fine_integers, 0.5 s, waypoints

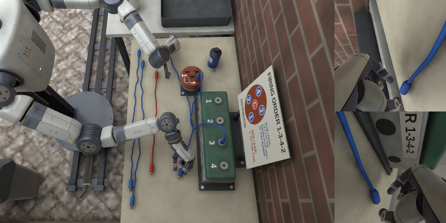R 688 -424 40, -26 -72 -65, 94 -35 1, 17, tips 15 24 124, 15 70 125, 7 43 74, -10 40 66, -22 40 59. L 634 209 36, -32 69 -64, -91 -42 0, 17, tips 15 -24 124, 15 -69 126, 6 -43 74, -10 -40 66, -22 -39 59. Base. Camera 666 -543 1031, -3 36 -93, 100 0 -3
68849,-42396,4015,20380,14119,-9363,1724,1491,2428,12423,1507,6972,12527,668,4332,7359,-961,3999,6587,-2179,3960,5918,63449,20891,3556,-21087,13390,9818,1677,1472,-2431,12419,1531,-6881,12550,639,-4335,7421,-964,-4020,6603,-2151,-3908,5927,0,0,0

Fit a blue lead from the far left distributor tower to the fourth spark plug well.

69175,-42647,958,20740,13737,-9546,1725,1452,2381,12435,1497,6926,12519,664,4343,7380,-965,3999,6546,-2167,3961,5924,63220,20969,1031,-20892,13589,9728,1678,1489,-2454,12419,1518,-6874,12474,606,-4403,7461,-966,-4026,6609,-2135,-3904,5933,1,-5,-3
